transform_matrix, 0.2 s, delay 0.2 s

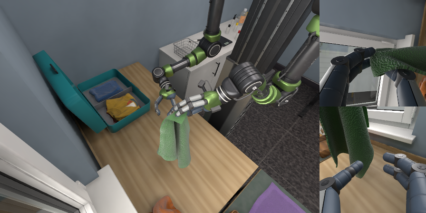R 445 -82 257, 71 65 -27, 68 -73 3, 34, tips 0 -26 145, 12 26 146, -12 26 146. L 526 83 496, 90 -36 -24, -27 -5 -96, 0, tips 0 5 145, 12 -4 146, -12 -8 147. Base. Camera 802 310 942, -41 -49 -77, -79 61 3
right matrix: 0.180 0.679 0.711 0.445 0.207 -0.733 0.648 -0.082 0.961 0.031 -0.273 0.257; gripper: 0.034; thumb: 0.000 -0.026 0.145; index: 0.012 0.026 0.146; middle: -0.012 0.026 0.146
left matrix: -0.339 -0.274 0.900 0.526 -0.930 -0.047 -0.365 0.083 0.142 -0.961 -0.239 0.496; gripper: 0.000; thumb: 0.000 0.005 0.145; index: 0.012 -0.004 0.146; middle: -0.012 -0.008 0.147
base: 0.000 0.000 0.000

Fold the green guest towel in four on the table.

right matrix: 0.125 0.708 0.695 0.431 0.121 -0.706 0.697 -0.085 0.985 -0.003 -0.174 0.221; gripper: 0.036; thumb: 0.000 -0.027 0.145; middle: -0.012 0.027 0.146
left matrix: -0.339 -0.274 0.900 0.526 -0.930 -0.047 -0.365 0.082 0.142 -0.961 -0.239 0.496; thumb: 0.000 -0.028 0.122; index: 0.012 0.020 0.131; middle: -0.012 0.021 0.131
